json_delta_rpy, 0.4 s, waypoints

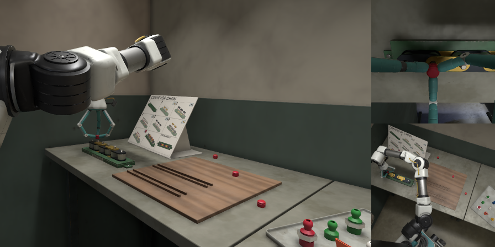R 636 -300 51, 0 1 -100, -99 15 0, 16, tips 0 -14 166, 12 7 167, -12 7 167. Base. Camera -530 -242 285, 92 -37 -13, -37 -93 2

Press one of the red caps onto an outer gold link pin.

{"arm": {"position": {"x": -1.4, "y": -0.3, "z": -13.5}, "rotation": {"roll": 0.5, "pitch": -0.1, "yaw": 0.0}, "grip": 0.00, "thumb": {"thumb_x": 0.0, "thumb_y": 4.2, "thumb_z": -1.8}, "index": {"index_x": -7.3, "index_y": -3.7, "index_z": -3.9}, "middle": {"middle_x": 6.4, "middle_y": -4.3, "middle_z": -4.1}}, "base": {"forward": 0.0, "left": -0.1, "turn_left": 0.0}}
